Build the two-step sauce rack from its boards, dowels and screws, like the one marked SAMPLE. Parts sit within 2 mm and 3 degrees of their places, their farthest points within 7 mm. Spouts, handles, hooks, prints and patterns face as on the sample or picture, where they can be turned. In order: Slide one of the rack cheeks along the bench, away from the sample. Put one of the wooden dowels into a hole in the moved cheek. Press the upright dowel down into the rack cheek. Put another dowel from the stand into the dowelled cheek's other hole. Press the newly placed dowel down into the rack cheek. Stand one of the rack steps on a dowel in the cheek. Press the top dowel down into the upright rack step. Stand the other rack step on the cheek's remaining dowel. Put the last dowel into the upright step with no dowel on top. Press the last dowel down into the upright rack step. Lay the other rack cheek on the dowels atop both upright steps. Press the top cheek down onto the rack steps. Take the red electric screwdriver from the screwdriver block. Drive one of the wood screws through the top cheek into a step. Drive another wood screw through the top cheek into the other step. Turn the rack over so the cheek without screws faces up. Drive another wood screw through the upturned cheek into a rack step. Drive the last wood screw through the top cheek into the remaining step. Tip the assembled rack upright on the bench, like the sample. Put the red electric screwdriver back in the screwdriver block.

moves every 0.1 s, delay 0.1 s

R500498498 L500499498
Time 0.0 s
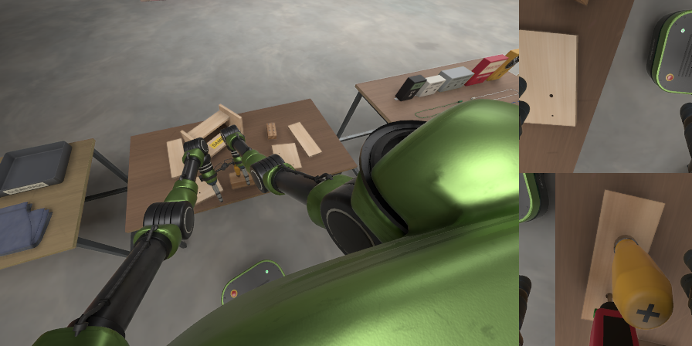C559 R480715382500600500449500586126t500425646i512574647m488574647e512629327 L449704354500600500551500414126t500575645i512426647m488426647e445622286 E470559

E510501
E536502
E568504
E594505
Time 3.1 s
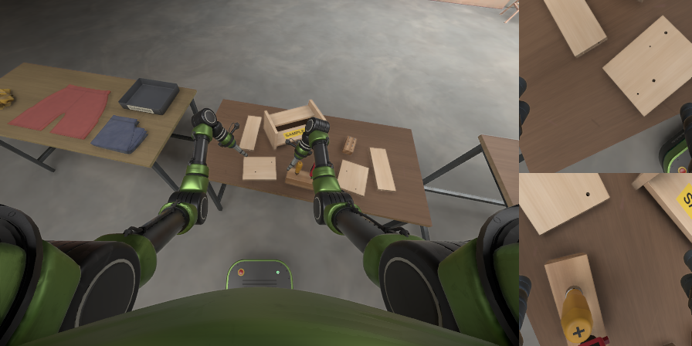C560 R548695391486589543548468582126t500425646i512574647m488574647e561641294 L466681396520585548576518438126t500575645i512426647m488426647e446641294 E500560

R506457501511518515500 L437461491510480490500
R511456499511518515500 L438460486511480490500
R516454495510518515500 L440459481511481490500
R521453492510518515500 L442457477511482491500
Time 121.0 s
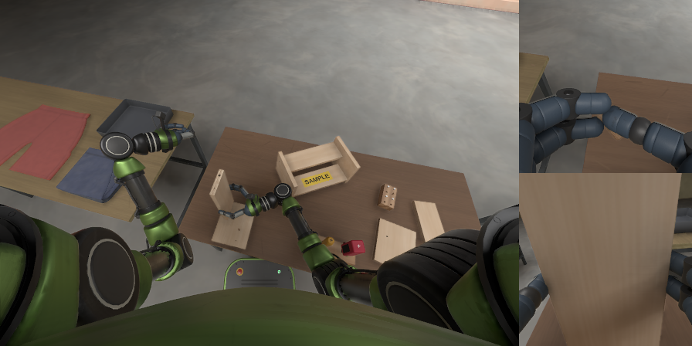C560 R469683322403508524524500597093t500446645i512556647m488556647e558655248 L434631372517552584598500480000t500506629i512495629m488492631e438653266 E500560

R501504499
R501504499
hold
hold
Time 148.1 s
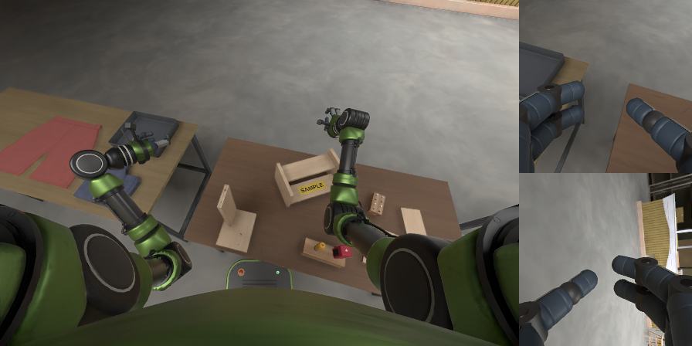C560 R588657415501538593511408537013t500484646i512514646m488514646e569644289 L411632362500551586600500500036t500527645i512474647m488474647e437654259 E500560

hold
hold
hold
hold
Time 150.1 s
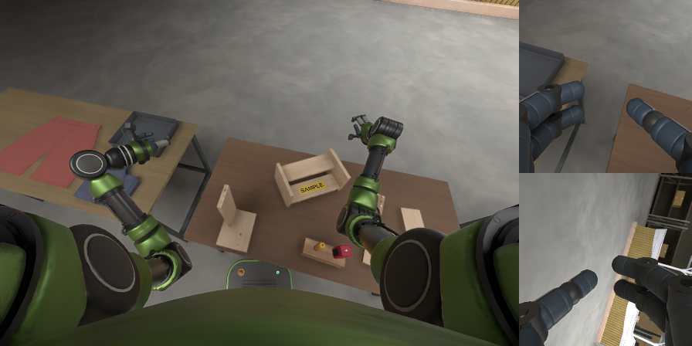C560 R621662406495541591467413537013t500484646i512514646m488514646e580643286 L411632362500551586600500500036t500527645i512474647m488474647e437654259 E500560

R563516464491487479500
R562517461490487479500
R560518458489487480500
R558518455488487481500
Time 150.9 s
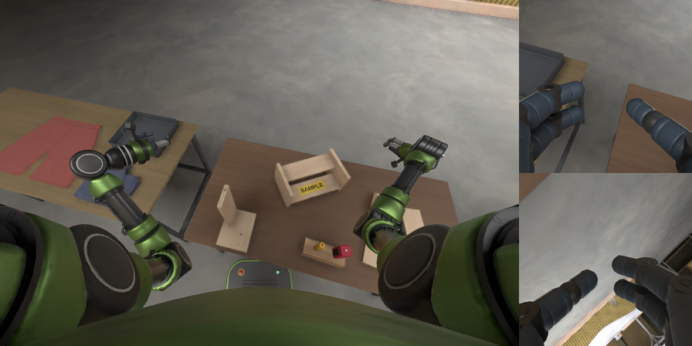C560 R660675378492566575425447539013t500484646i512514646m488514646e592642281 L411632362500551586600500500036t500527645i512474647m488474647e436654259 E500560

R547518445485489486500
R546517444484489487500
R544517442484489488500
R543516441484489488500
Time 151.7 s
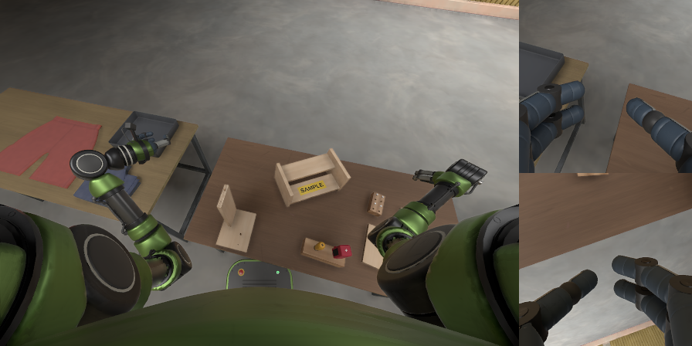C560 R687686341496589546407480531013t500484646i512514646m488514646e600641273 L411632362500551586600500500036t500527645i512474647m488474647e436654259 E500560

R533512434482490492500
R532511434482490493500
R530510433482491494500
R528509433482491494500
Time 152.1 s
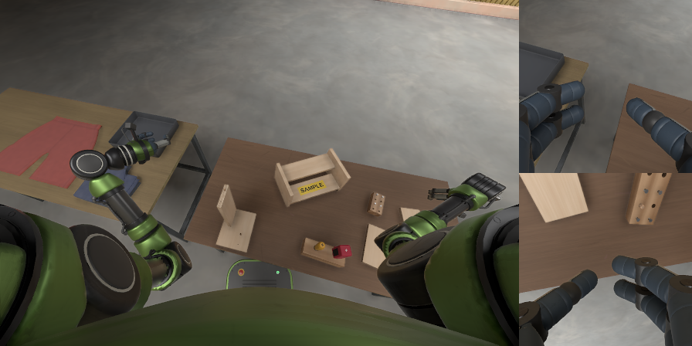C560 R697691320499596528403492523013t500484646i512514646m488514646e604640269 L411632362500551586600500500036t500527645i512474647m488474647e436654259 E500560

R525507436482492495500
R521506442484492496500
R516504455488494497500
R511502468491496498500
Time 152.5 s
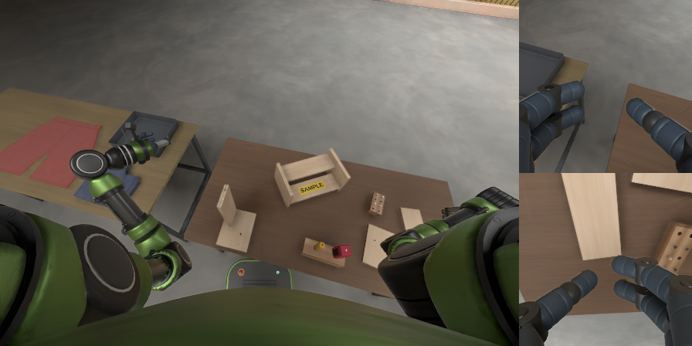C560 R703693304501599513401499516013t500484646i512514646m488514646e606640265 L411632362500551586600500500036t500527645i512474647m488474647e436654259 E500560

R506500482
hold
R500499496
hold
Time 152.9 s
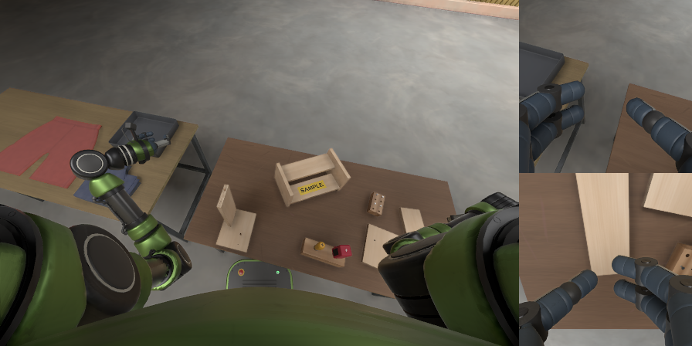C560 R705693300502600509401500515013t500484646i512514646m488514646e607639265 L411632362500551586600500500036t500527645i512474647m488474647e436654259 E500560

hold
hold
hold
R497499499 L497500498
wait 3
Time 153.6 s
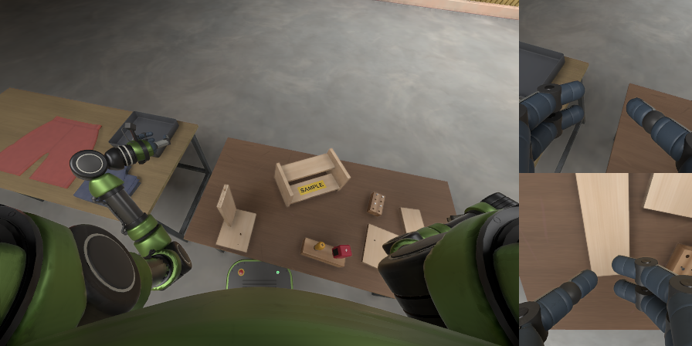C560 R705693300502600509401500515013t500484646i512514646m488514646e606640265 L411632362500551586600500500036t500527645i512474647m488474647e436654259 E500560

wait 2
R499500499 L499501499
R499505499e500505500 L499505499e500506501
R499512499e500513500 L499513499e500513501
R499520499e500521500 L499521499e500521501
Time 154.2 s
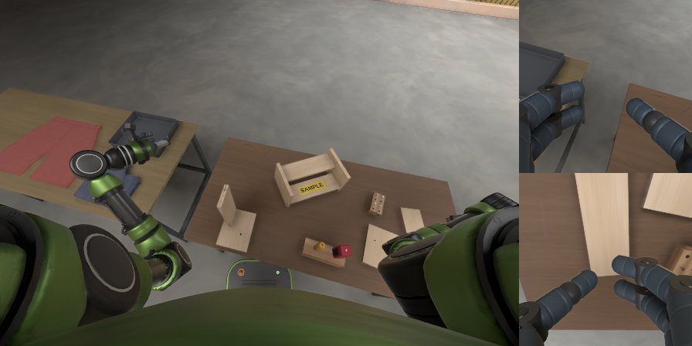C560 R705693300502600509401500515013t500484646i512514646m488514646e606640265 L411632362500551586600500500036t500527645i512474647m488474647e436654259 E500560

R499527499e500526500 L499528499e501526500
R499532499e500528500 L499533499e502529498
R499533499e500529500 L499534499e502529498
R499531499e500529500 L499532498e501529499
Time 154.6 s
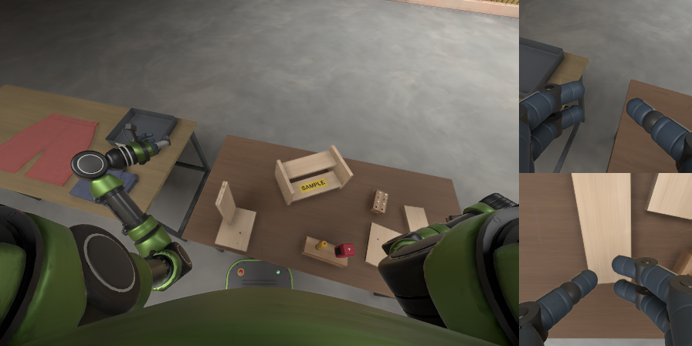C560 R705695300502600509401500515013t500484646i512514646m488514646e606639265 L411634362500551586600500500036t500527645i512474647m488474647e437653259 E500560

R499529499e500529500 L498530498e500529500
R499528499e500529500 L498529498e500529501
R499528499e500529500 L498529499e499529501
R499527499e500529500 L499528499e499529501
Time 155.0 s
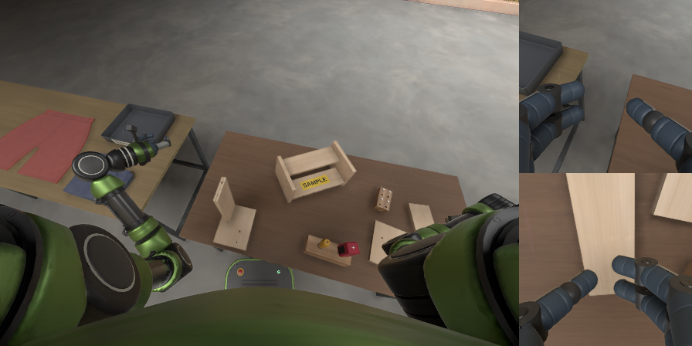C560 R705695300502600509401500515013t500484646i512514646m488514646e606640265 L411634362500551586600500500036t500527645i512474647m488474647e437654259 E500560

R499527499e500529500 L499528499e499529501
R499527499e500529500 L499528499e499529501
R499527499e501529500 L499528499e499529501
R499528499e501529500 L499528499e500529501
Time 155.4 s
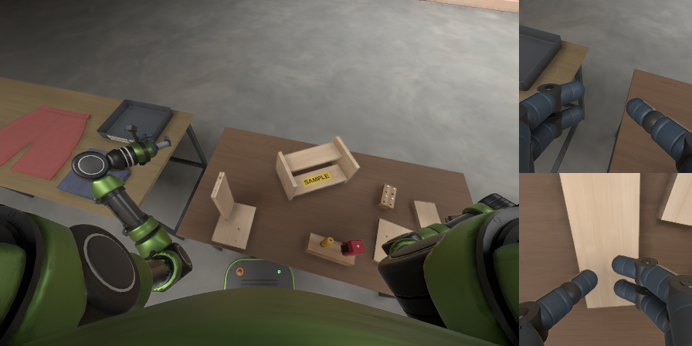C560 R705695300502600509401500515013t500484646i512514646m488514646e606640265 L411634362500551586600500500036t500527645i512474647m488474647e437654259 E500560

R500527499e501529500 L499528499e499529501
R500524499e501529500 L499525499e498529503
R499518499e501526500 L499519499e497525504
R499510499
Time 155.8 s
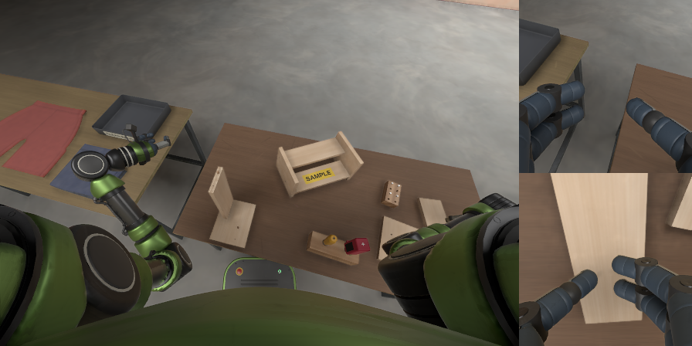C560 R705694300502600509401500515013t500484646i512514646m488514646e606640265 L411633362500551586600500500036t500527645i512474647m488474647e436654259 E500560

hold
hold
hold
hold
R502506499t500492500i500509500m500509500
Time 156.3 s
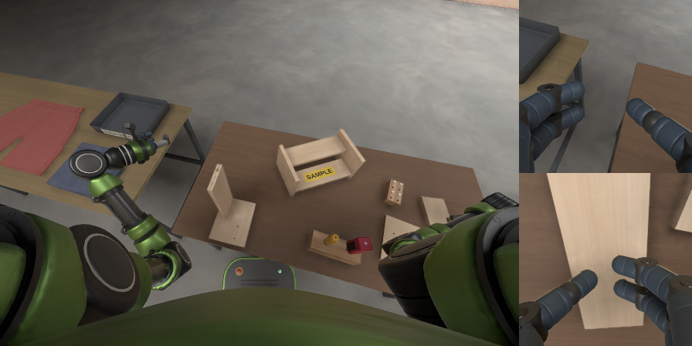C560 R705693300502600509401500515013t500484646i512514646m488514646e606640265 L411632362500551586600500500036t500527645i512474647m488474647e436654260 E500560

R504512500500499501500t500483500i500517500m500517500
R502515501t500476500i500524500m500524500
R497513502t500474500i500527500m500527500
R495509502t500473500i500528500m500528500
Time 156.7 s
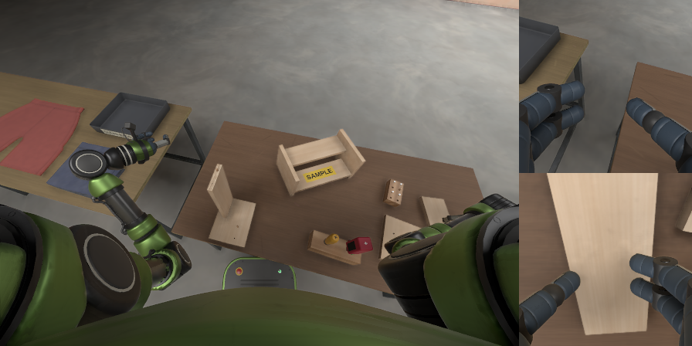C560 R705697300501600509401499514059t500461646i512537647m488537647e608639265 L411632362500551586600500500036t500527645i512474647m488474647e436654260 E500560

Rt500473500i500528500m500528500
Rt500479499i500521499m500521499
Rt500488499i500512499m500512499
hold
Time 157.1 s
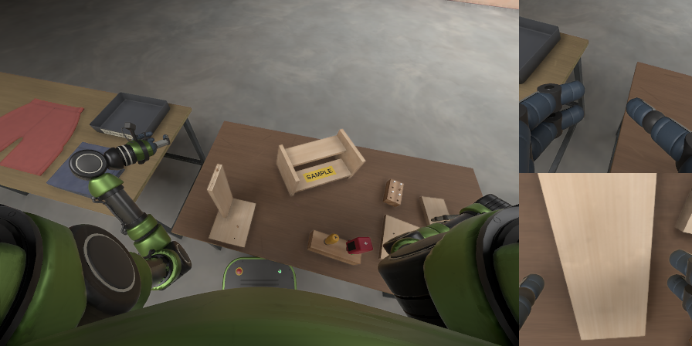C560 R705698301501600508401499514116t500433646i512566647m488566646e607639265 L411632362500551586600500500036t500527645i512474647m488474647e436654260 E500560

Rm500502500
hold
R499501499
R499504499500501499500
R500509500
R500514500
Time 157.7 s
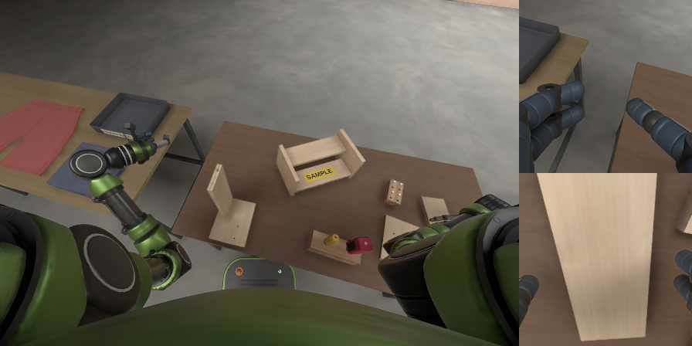C560 R705700301501600508401500514117t500432645i512566647m488567646e607639265 L411632362500551586600500500036t500527645i512474647m488474647e436654260 E500560

R500517500
R499519500
R499519500
R499517499
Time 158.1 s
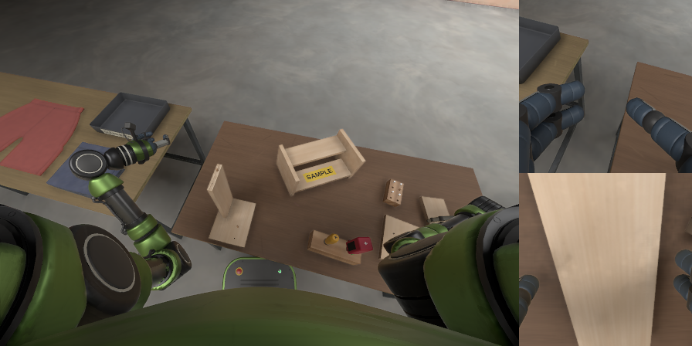C560 R705705301501600508401500515117t500432645i512566647m488567646e608639266 L411632362500551586600500500036t500527645i512474647m488474647e436654260 E500560

R499513499
R499509499501500499500
hold
hold
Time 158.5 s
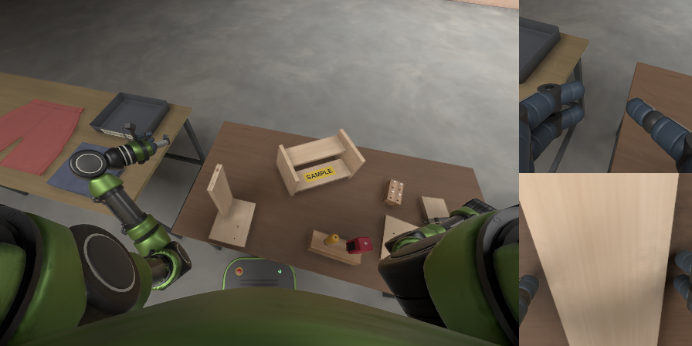C560 R705709301502600509401500515117t500432645i512566647m488567646e608639266 L411632362500551586600500500036t500527645i512474647m488474647e436654260 E500560

hold
Rt500504500i500496500m500495500
Rt500512500i500488500m500488500
Rt500512500i500488500m500488500
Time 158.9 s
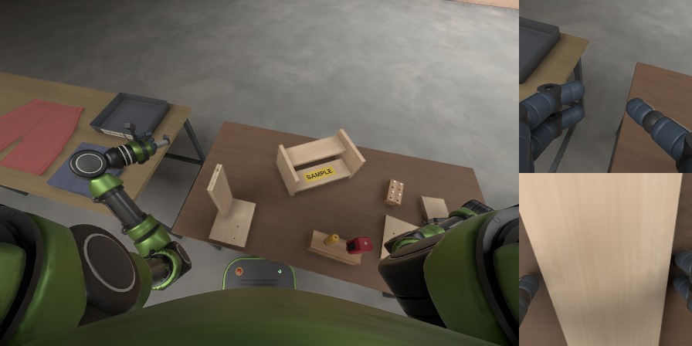C560 R705710301502600509401501515107t500437646i512562647m488562647e608639266 L411632362500551586600500500036t500527645i512474647m488474647e436654260 E500560

R500499499t500511500i500488500m500488500
Rt500502500i500498500m500498500
Rt500516501i500488501m500488501
Rt500532499i500476501m500476501
Rt500540495i500468499m500469499
